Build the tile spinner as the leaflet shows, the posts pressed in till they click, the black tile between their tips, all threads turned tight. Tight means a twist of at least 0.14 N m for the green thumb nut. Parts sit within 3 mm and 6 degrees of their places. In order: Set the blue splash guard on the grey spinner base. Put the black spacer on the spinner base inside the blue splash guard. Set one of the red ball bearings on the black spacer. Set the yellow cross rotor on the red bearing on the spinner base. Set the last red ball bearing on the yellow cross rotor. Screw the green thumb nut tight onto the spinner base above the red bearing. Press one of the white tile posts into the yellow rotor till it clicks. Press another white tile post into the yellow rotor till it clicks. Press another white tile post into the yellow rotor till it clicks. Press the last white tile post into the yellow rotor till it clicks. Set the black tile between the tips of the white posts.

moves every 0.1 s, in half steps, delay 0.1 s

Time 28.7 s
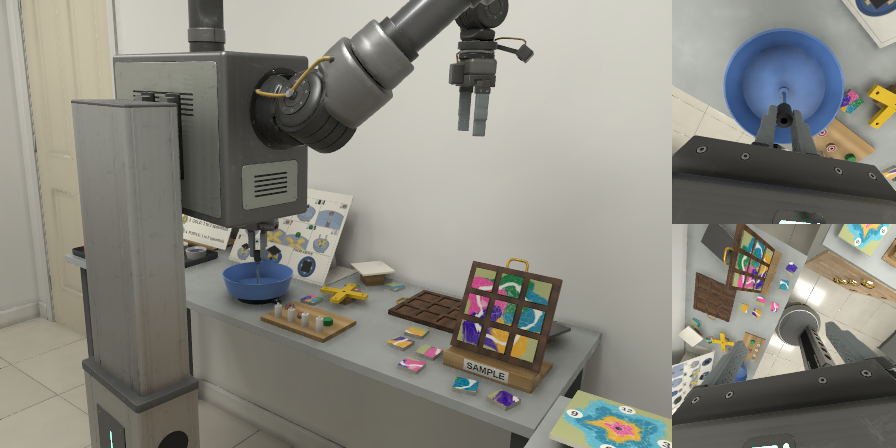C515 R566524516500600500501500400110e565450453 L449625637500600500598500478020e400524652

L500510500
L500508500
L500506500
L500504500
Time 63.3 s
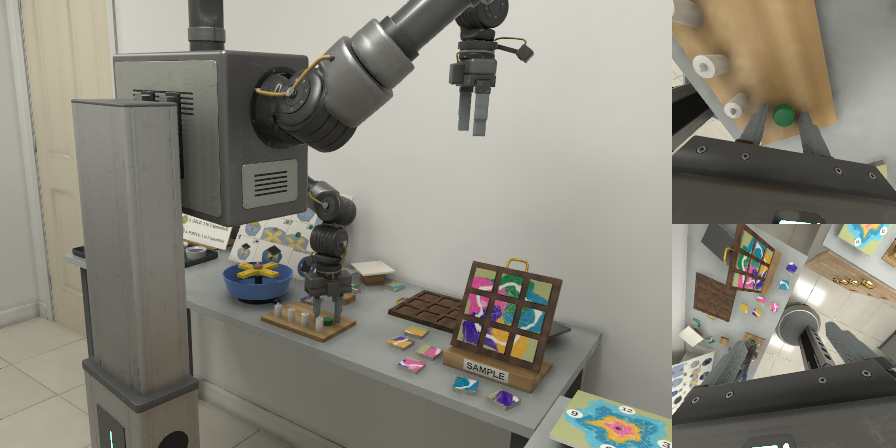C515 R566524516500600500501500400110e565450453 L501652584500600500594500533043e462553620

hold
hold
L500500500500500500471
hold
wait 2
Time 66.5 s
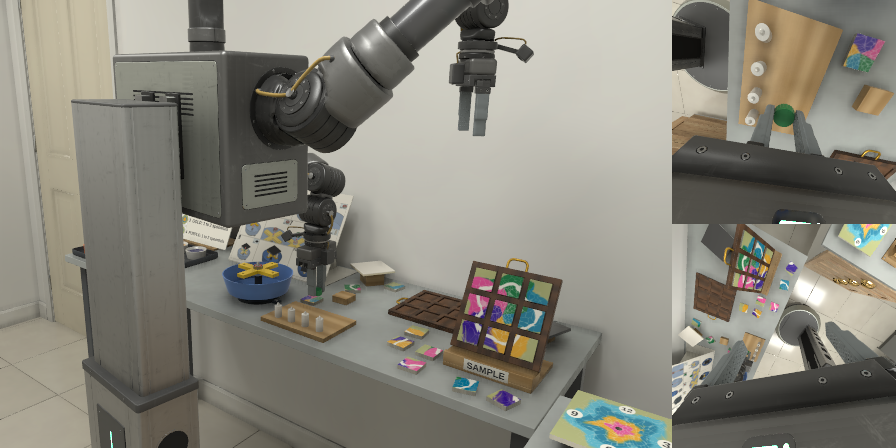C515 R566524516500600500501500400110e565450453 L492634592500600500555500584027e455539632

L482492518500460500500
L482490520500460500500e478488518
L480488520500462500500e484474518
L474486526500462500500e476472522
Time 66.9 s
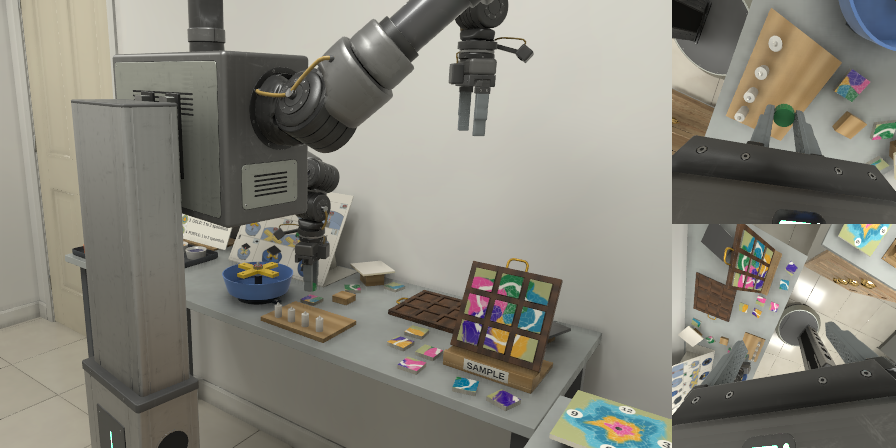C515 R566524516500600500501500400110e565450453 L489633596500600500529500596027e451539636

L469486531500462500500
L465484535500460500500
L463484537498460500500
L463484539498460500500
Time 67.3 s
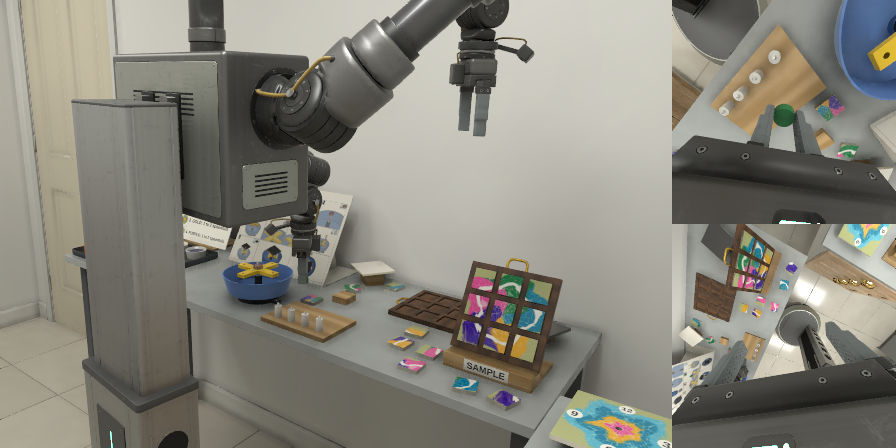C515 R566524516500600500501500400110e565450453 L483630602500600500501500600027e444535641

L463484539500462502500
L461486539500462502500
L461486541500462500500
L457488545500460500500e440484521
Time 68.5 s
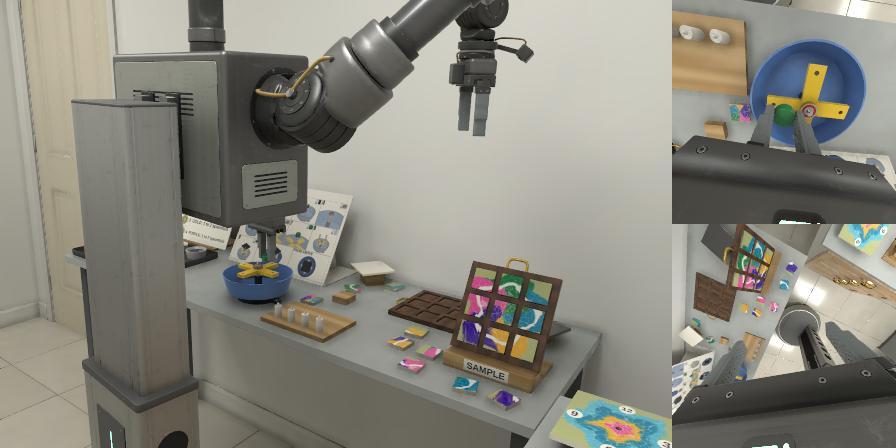C515 R566524516500600500501500400110e565450453 L456624630500600500425500566027e405529652

L474502526500480500500
L488500512
hold
hold
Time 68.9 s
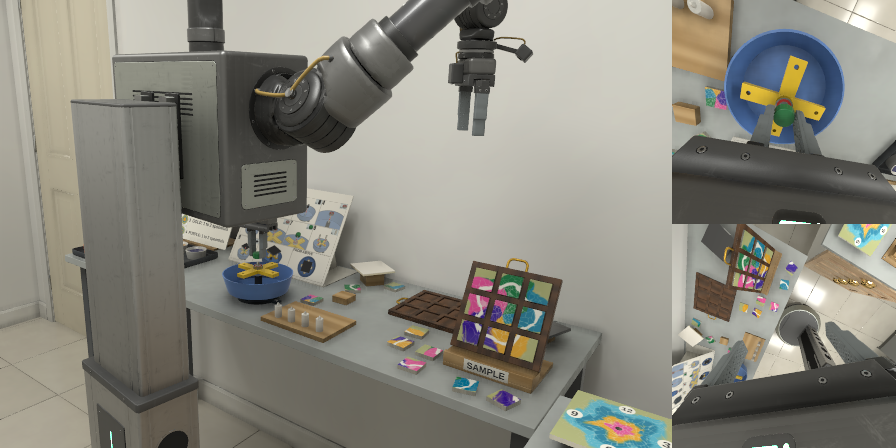C515 R566524516500600500501500400110e565450453 L449625637500600500416500554027e397528652

hold
hold
L500510502
L500520502
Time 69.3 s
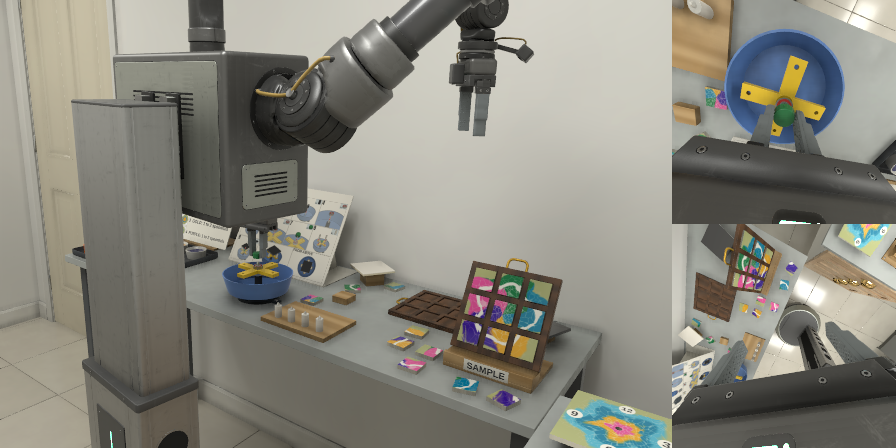C515 R566524516500600500501500400110e565450453 L449625637500600500416500554027e397528652

L500522500
L500516498e506502500
L500510500
L500506500500506500500
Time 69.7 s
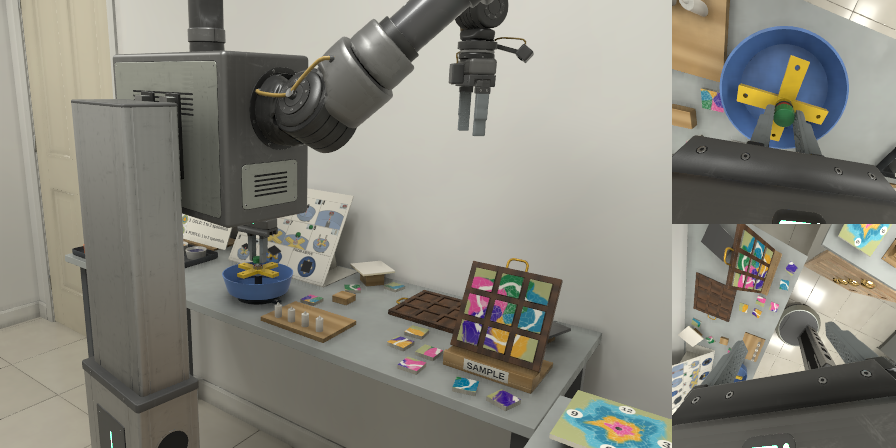C515 R566524516500600500501500400110e565450453 L449629637500600500416500555027e398530651

L500504500500546500500
L500502500500588500500
L500502500500610500500
L500502500500616500500e508490502
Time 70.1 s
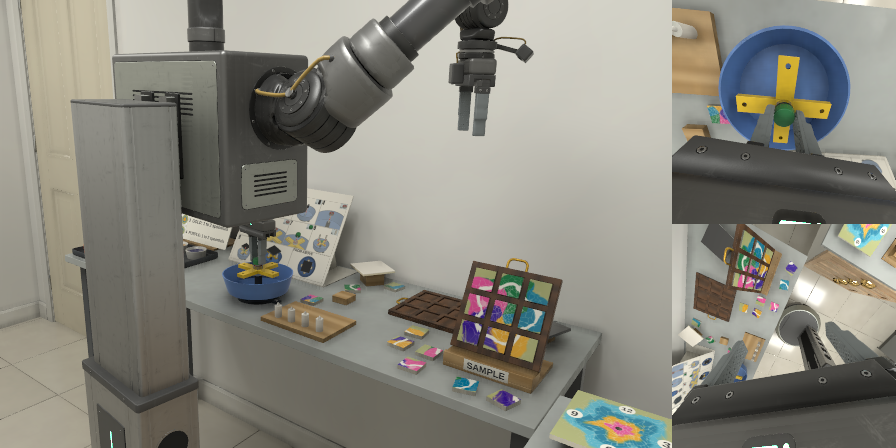C515 R566524516500600500501500400110e565450453 L449629637500600500437500578027e399530651

L500502500500618500500
L500502500500618500500e512488502
L500502500500616500500
L500502500500616500500
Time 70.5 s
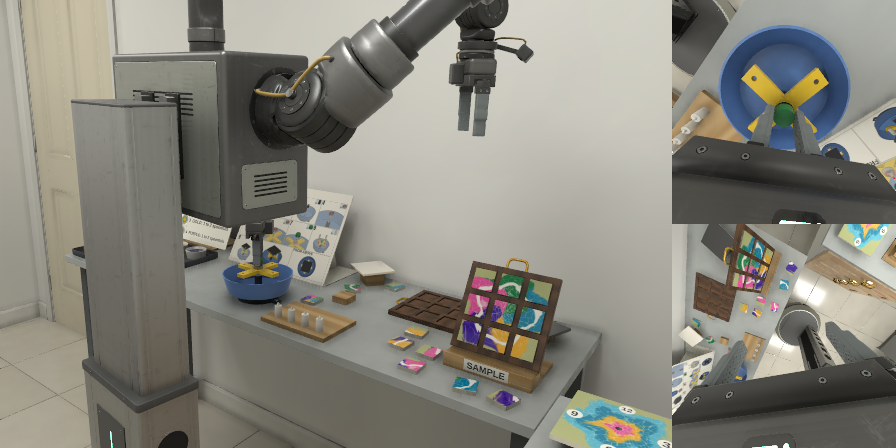C515 R566524516500600500501500400110e565450453 L449629637500600500515500599027e400528652

L500502500500616500500e512486502
L500502500500614500500
L500502500500616500500
L500502500500616500500e508488502
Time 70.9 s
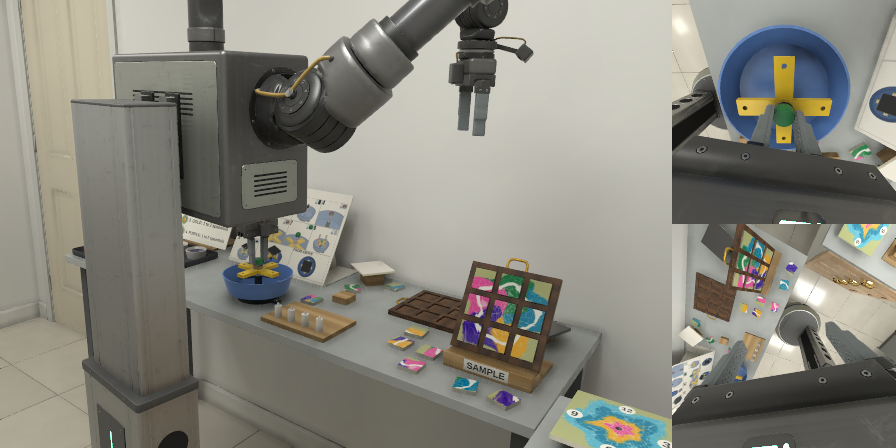C515 R566524516500600500501500400110e565450453 L449629637500600500583500555027e402525652

L500502500500616498500
L500502500500616500500
L500502500500618500500
L500502500500616500500e498502500
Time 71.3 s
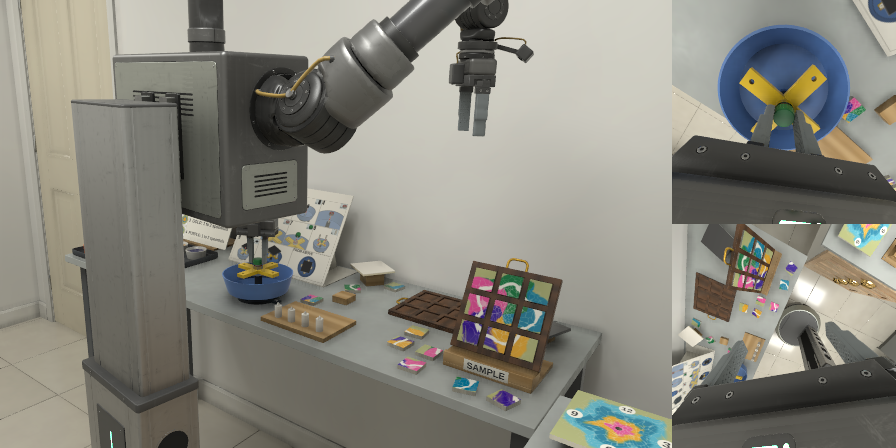C515 R566524516500600500501500400110e565450453 L449630637500600500597500475027e404523653

L500502500500616500500
L500502500500616500500
L500502500500616500500e498502500
L500502500500616500500
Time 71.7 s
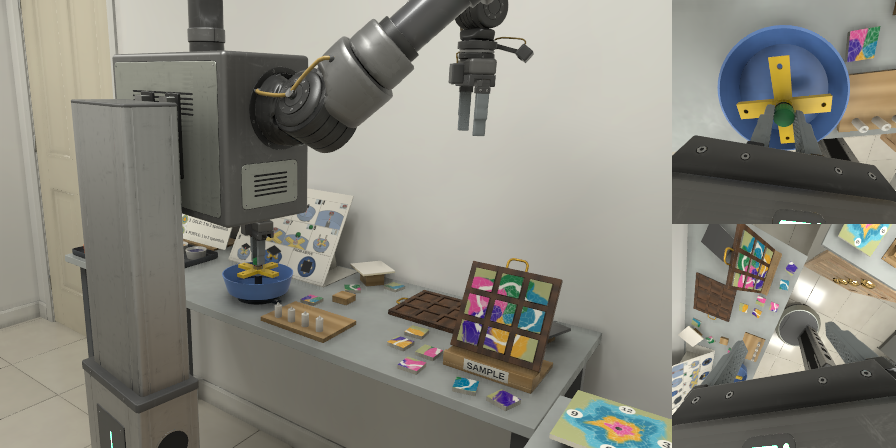C515 R566524516500600500501500400110e565450453 L449630637500600500546500411027e404522653

L500502500498616500500
L500502500498614500500e498502500
L500502500500616500500
L500502500500614500500
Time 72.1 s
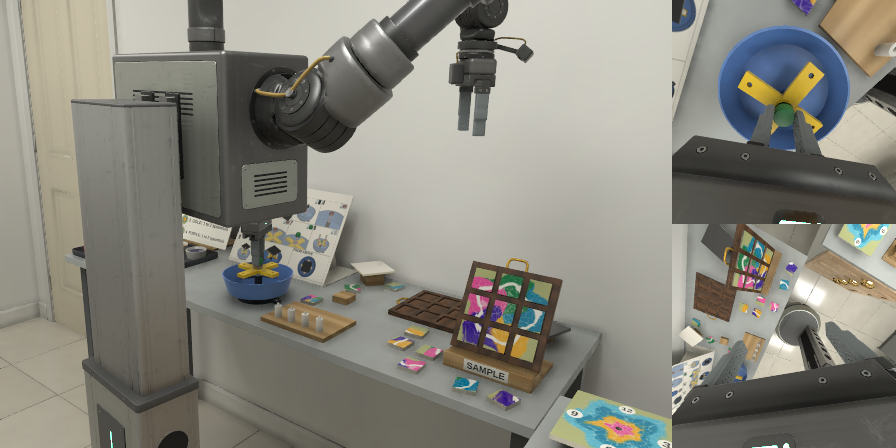C515 R566524516500600500501500400110e565450453 L449630637500600500466500406027e404522653

L500502500500592500500
L500502500498564500511
L500502500500534500500
L500502500500506500500
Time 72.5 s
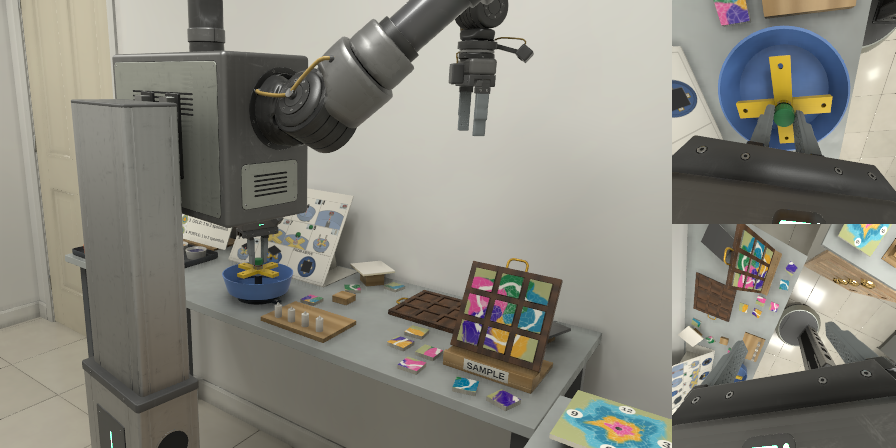C515 R566524516500600500501500400110e565450453 L449630637500600500416500447033e404521653

L500500500500458500500
L500500500500412500500
L500500500500388500500
L500500500500384500500
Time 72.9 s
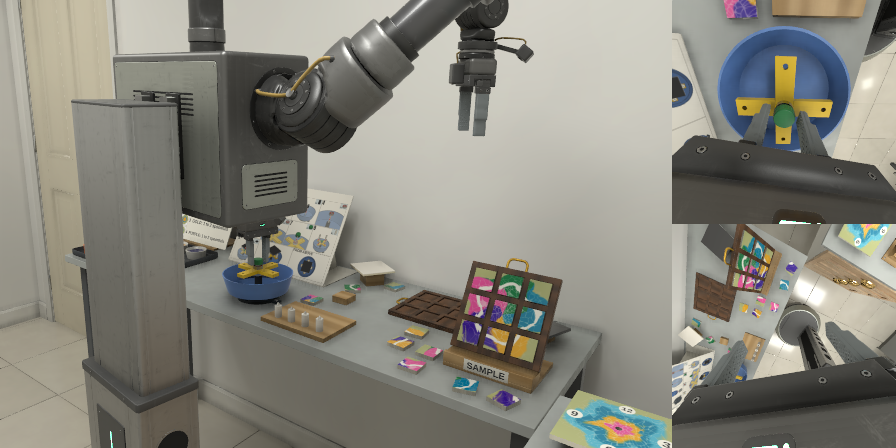C515 R566524516500600500501500400110e565450453 L450630637500600500431500427038e404523653

L498500500500384500500e494510498
L500500500500384500500
L500500500500384500500
L500500500500384500500
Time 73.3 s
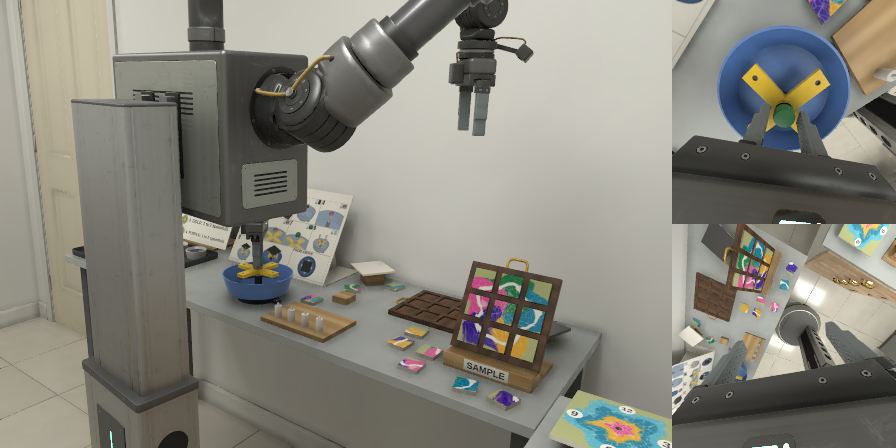C515 R566524516500600500501500400110e565450453 L450630637500600500508500400038e402525652

L500498500500384500500
L500500500500386500500e498510498
L500500500500384500500
L500500500500384500500
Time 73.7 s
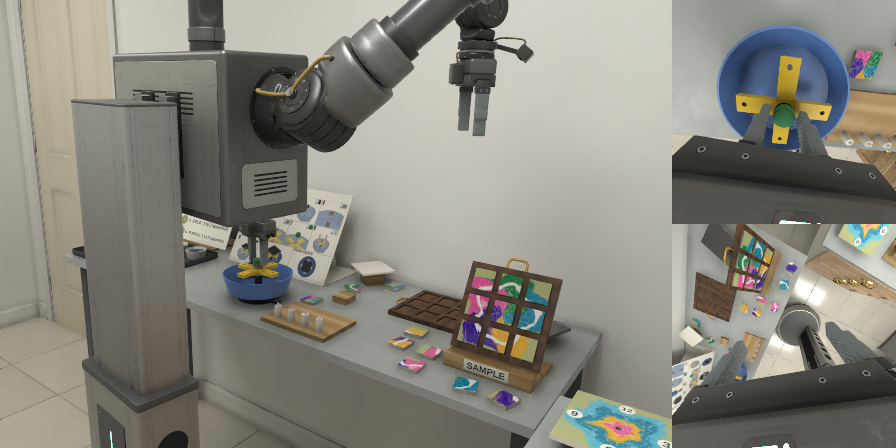C515 R566524516500600500501500400110e565450453 L449630637500600500579500439038e400528652

L500500498500384500500
L500500500500384500500e498508498
L498500500500382500500
L500500500500384500500
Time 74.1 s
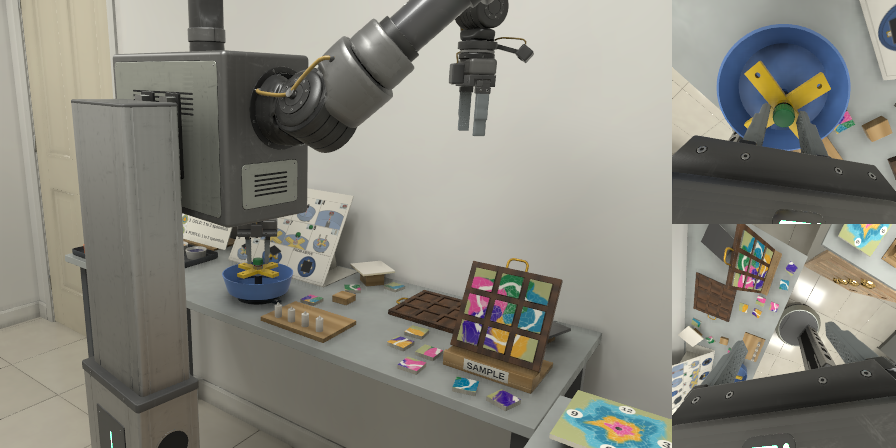C515 R566524516500600500501500400110e565450453 L449630637500600500598500518038e398530651

L500500500500384500500
L500500500500384500500e498508498
L500500500500384500500
L500500500498384500500
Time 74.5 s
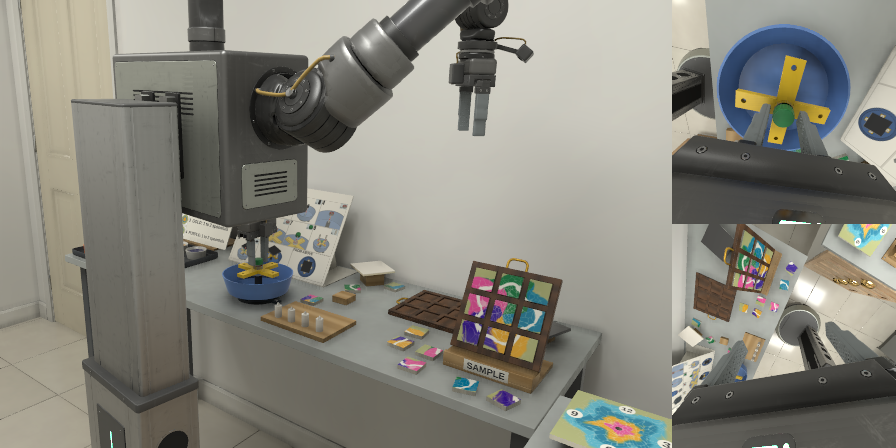C515 R566524516500600500501500400110e565450453 L449630637500600500553500585038e397533651

L500500500498382500500
L500500500500384500500e498508498
L500500498500384500500
L500500500500388500500
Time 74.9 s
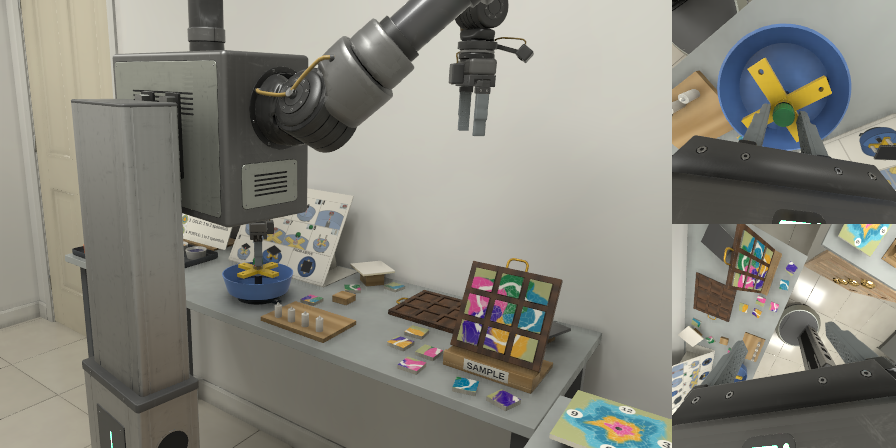C515 R566524516500600500501500400110e565450453 L449630637500600500473500596038e396535650

L500500500500408500500
L500500500500436500476
L500500500500466500500
L500500500500486500500
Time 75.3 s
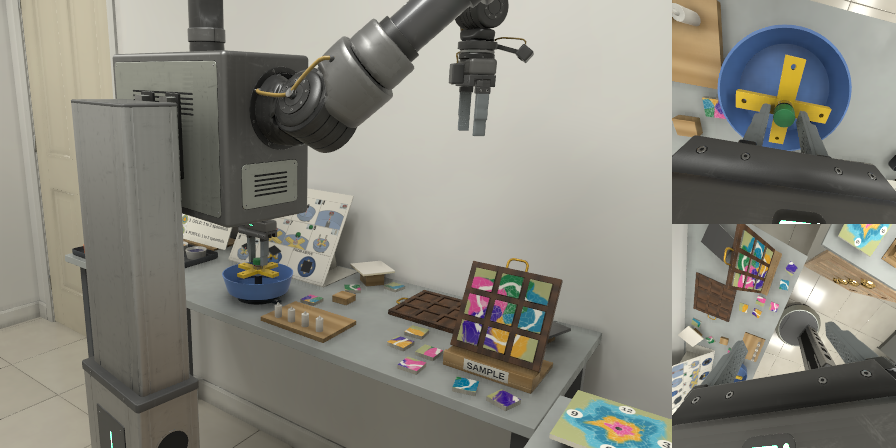C515 R566524516500600500501500400110e565450453 L450630637500600500419500559038e395537650

hold
hold
hold
hold
L500498500500546500500e502488504
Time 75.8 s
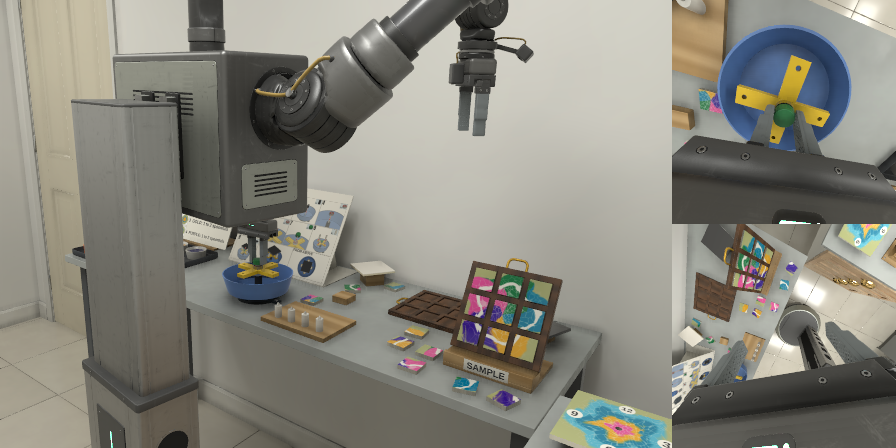C515 R566524516500600500501500400110e565450453 L449630637500600500416500554028e395537650

L500500500500592500500
L500500500500614500500
L500500500500616500500
L500500500500616500500e506486504
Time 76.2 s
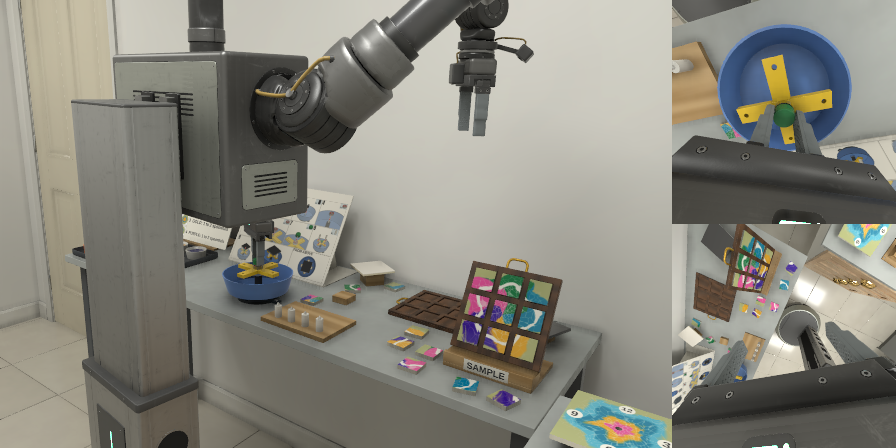C515 R566524516500600500501500400110e565450453 L450630637500600500464500593028e396535650

L500500500500616500500
L498500500500618500500
L498500500500618500500
L500500500500616500500e506484504
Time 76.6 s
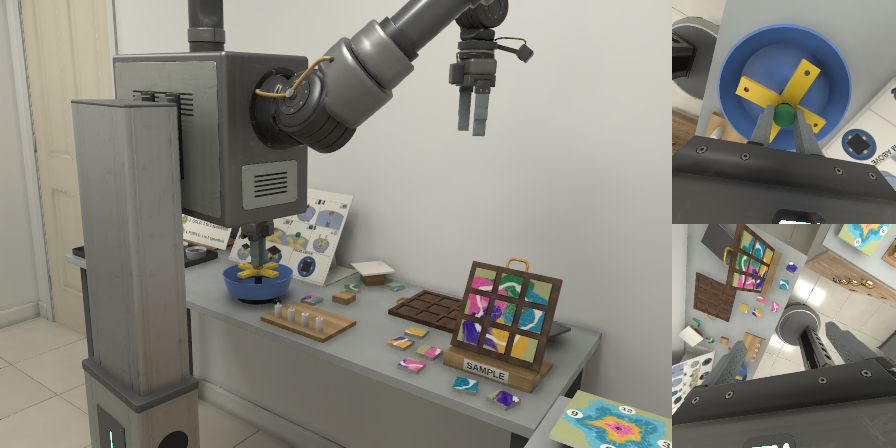C515 R566524516500600500501500400110e565450453 L450630637500600500545500589028e397533651

L500500500500616500500
L500500500500616500500
L500500500500616500500
L500500500500616500500
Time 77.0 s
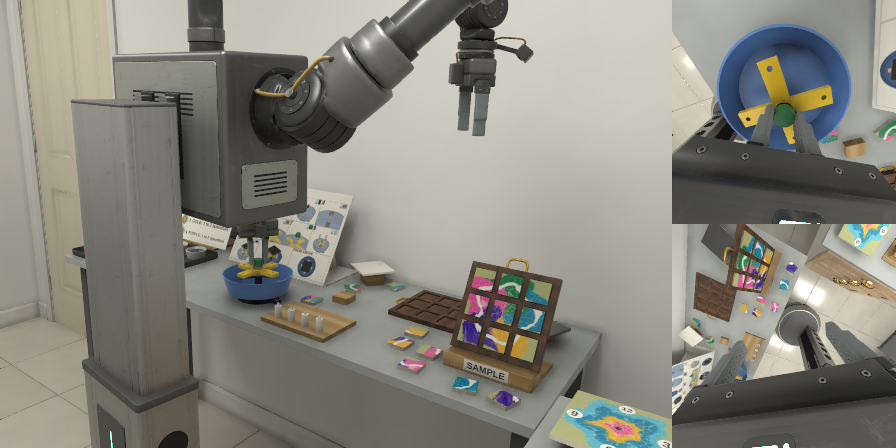C515 R566524516500600500501500400110e565450453 L449630637500600500596500526028e399531651

L500500500500616500500e510488502
L500500500500616500500
L500500500500616500500
L500500500500614500500e508488502
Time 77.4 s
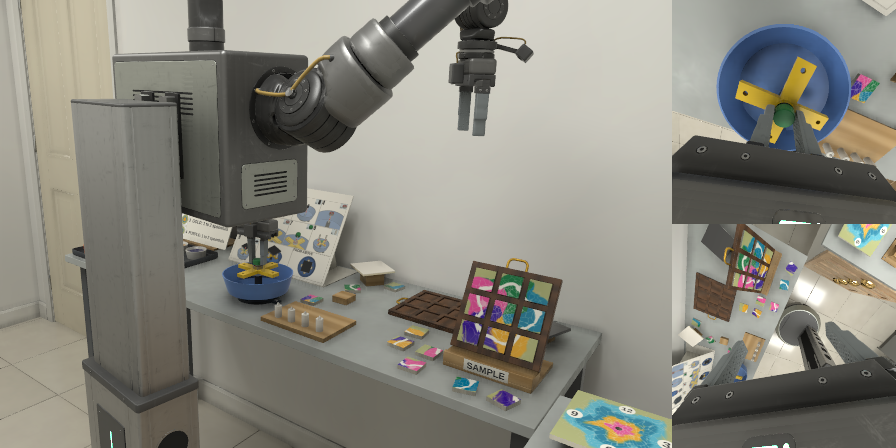C515 R566524516500600500501500400110e565450453 L449630637500600500584500446028e400529652

L500500500500616500500
L500500500500616500500
L500500500500614500500e510486502
L500500500500616500500
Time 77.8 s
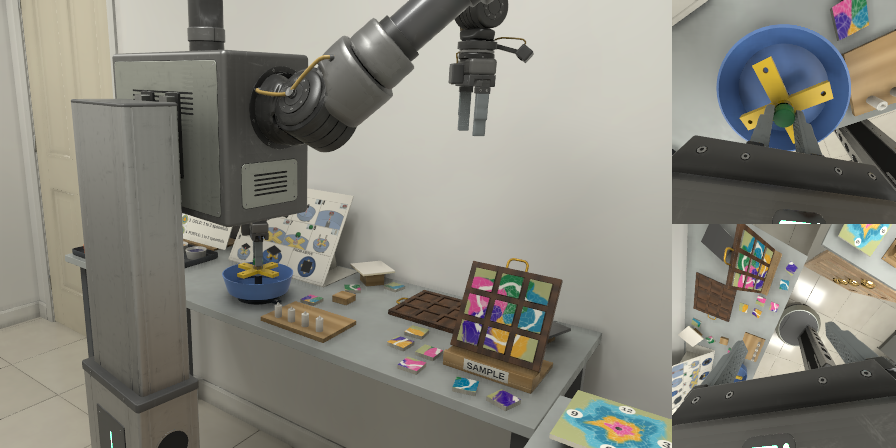C515 R566524516500600500501500400110e565450453 L449630637500600500517500401028e401526652

L500500500500616500500
L500500500500616500500
L500500500500610500500e512484502
L500500500500592500500
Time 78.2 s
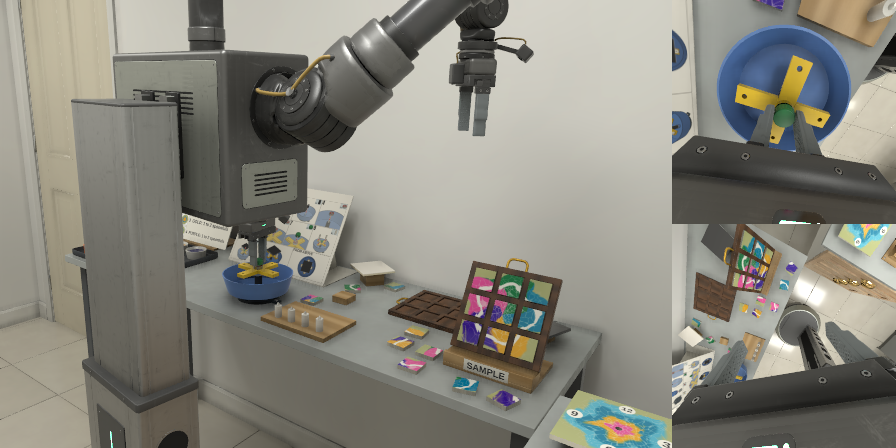C515 R566524516500600500501500400110e565450453 L449630637500600500439500421028e403524652

L500498500500564500510
L500498500500536500500
L500498500500508500500
L500500498500456500500
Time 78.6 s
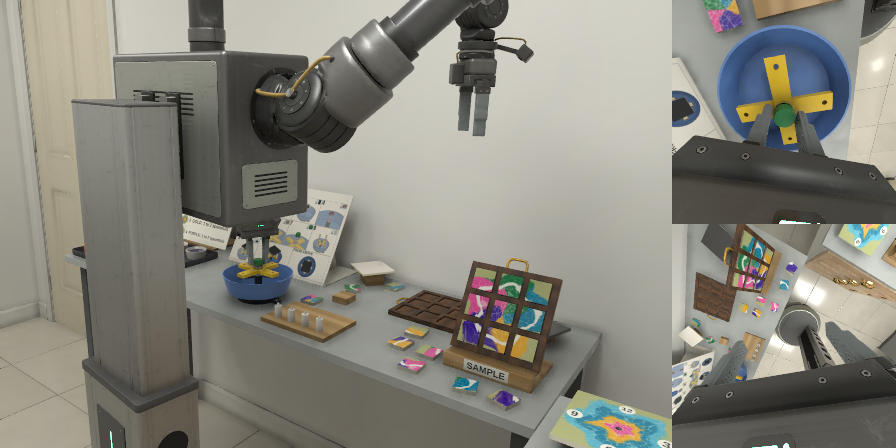C515 R566524516500600500501500400110e565450453 L449630637500600500413500452038e405522653

L500500498500410500500
L500500500500388500500
L500500502500386500500e494512498
L498500500500386500500
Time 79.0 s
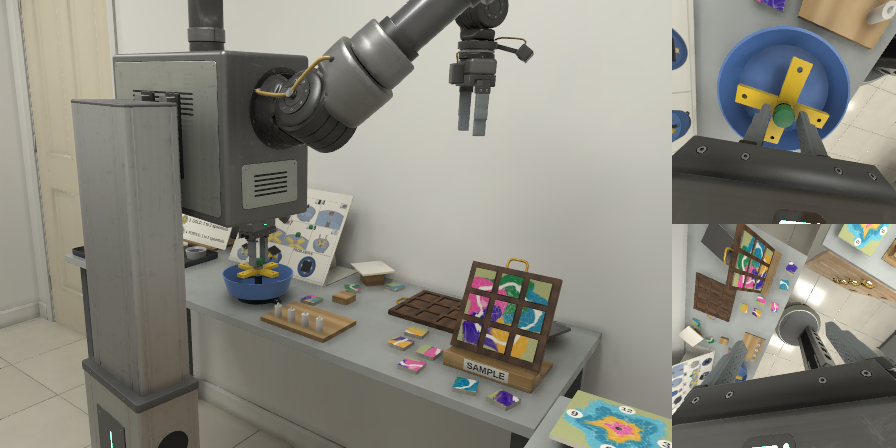C515 R566524516500600500501500400110e565450453 L449630637500600500457500410038e403524652

L500500500500384500500
L500500500500382500500e494512498
L500500500500384500500
L500500500500384500500
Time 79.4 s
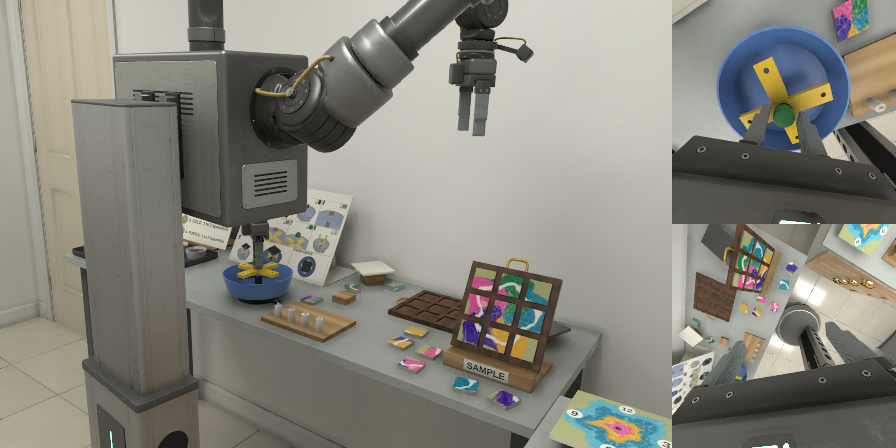C515 R566524516500600500501500400110e565450453 L450630637500600500539500408038e401526652

L500500500500384500500
L500500500500384500500e496510498
L498500498500384500500
L500500500500382500500
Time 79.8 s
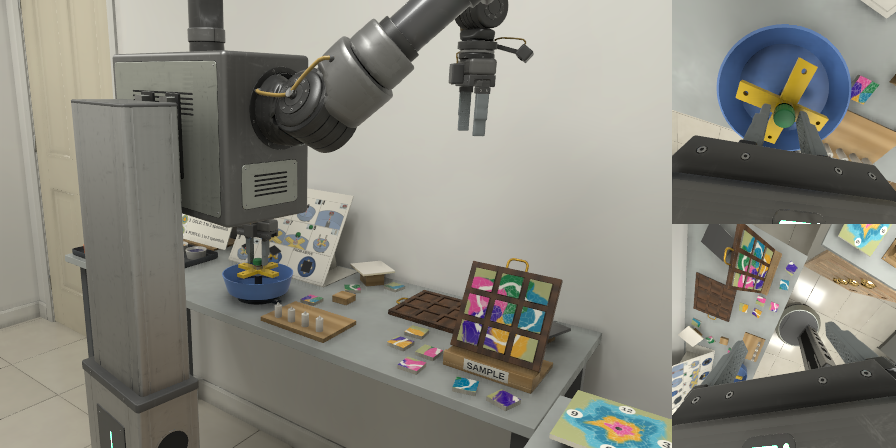C515 R566524516500600500501500400110e565450453 L449630637500600500594500466038e399529652

L500500500500382500500
L500500500500384500500e498508498
L500500500500384500500
L500500500500384500500
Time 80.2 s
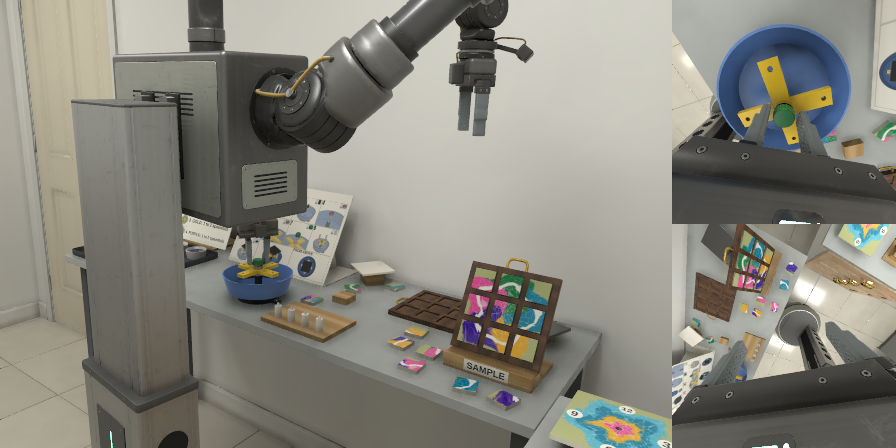C515 R566524516500600500501500400110e565450453 L449630637500600500588500547038e398531651

L500500500500384502500
L500498500500384500500e498508498
L500500500500384500500
L500500500500384500500
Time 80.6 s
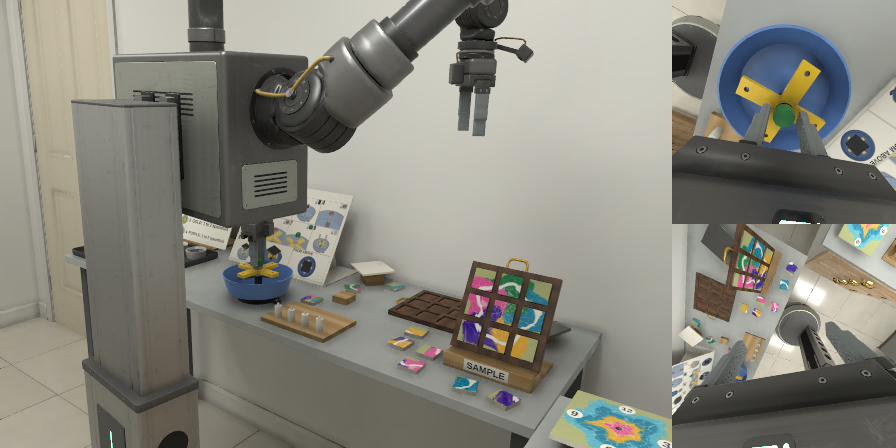C515 R566524516500600500501500400110e565450453 L449630637500600500524500597038e397533651

L500500498500384500500
L500500500500384500500e496506498
L500500500500386500500
L500500500500408500500
